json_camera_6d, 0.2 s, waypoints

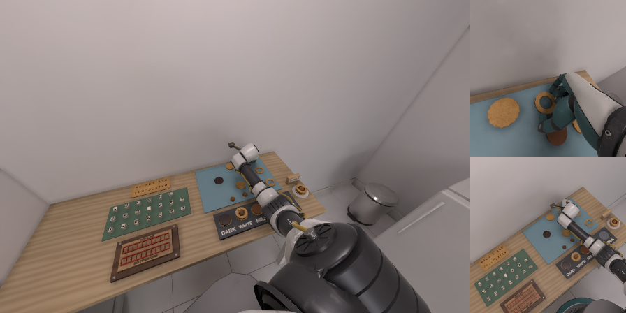R 58 45 941, -23 67 71, 43 -58 69, 35, tips 15 12 113, 15 81 114, 6 43 74, -10 40 66, -21 39 60. Base. Camera 661, 1 -76 -65
{"arm": {"position": [0.058, 0.045, 0.941], "rotation": [-0.875, -0.459, 0.156, 0.429, -0.582, 0.691], "gripper": 0.035, "thumb": [0.015, 0.012, 0.113], "index": [0.015, 0.081, 0.114], "middle": [0.006, 0.043, 0.074], "ring": [-0.010, 0.040, 0.066], "little": [-0.021, 0.039, 0.060]}, "base": [0.000, 0.000, 0.000]}

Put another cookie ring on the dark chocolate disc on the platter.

{"arm": {"position": [0.058, 0.048, 0.943], "rotation": [-0.882, -0.447, 0.147, 0.414, -0.588, 0.695], "gripper": 0.037, "thumb": [0.015, 0.010, 0.115], "index": [0.015, 0.083, 0.115], "middle": [0.006, 0.043, 0.074], "ring": [-0.010, 0.040, 0.066], "little": [-0.021, 0.039, 0.060]}, "base": [0.000, 0.000, 0.000]}
